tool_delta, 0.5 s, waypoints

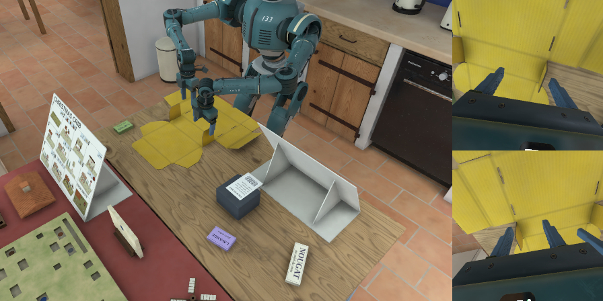R -168 916 1291, -3 100 -9, 68 -5 -74, 60. L -92 936 1131, -10 99 11, 68 15 -72, 93. Base. Camera 1816, 0 69 72, 100 0 0

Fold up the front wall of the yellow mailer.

R637520502503477499500 L548509480485501500517 B500500500
